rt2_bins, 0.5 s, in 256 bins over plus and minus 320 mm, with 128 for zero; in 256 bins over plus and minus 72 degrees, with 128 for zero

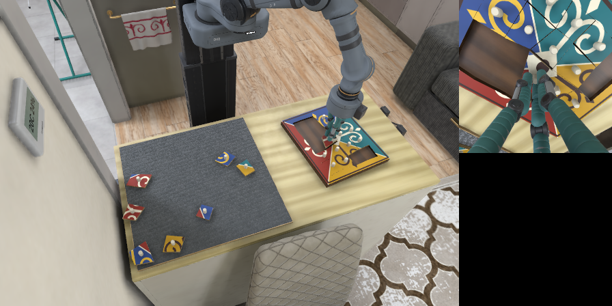R 566 270 50, 0 0 -100, 7 100 0, 10. Base. Camera 1136 -298 921, -56 19 -81, 31 95 0

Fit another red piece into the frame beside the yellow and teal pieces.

0 128 128 123 128 128 128 255 128 128 128
